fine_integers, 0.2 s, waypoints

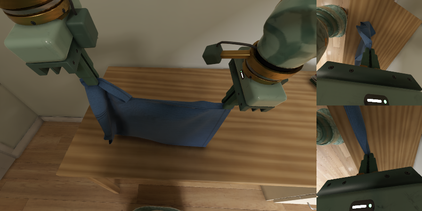R 371 -156 1111, 25 0 -97, 97 1 25, 4. L 351 146 1193, 23 0 -97, 96 13 23, 4. Base. Head 3 50. Camera 149 4 1356, 64 3 -77, 5 -100 0
37136,-15644,111118,20787,20960,2572,374,35087,14601,119343,19540,22198,2363,375,0,0,0,510,8718

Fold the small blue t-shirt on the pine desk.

35852,-15614,114368,21082,21255,1985,181,34283,14559,122687,19768,21463,2905,135,1,31,0,480,8698
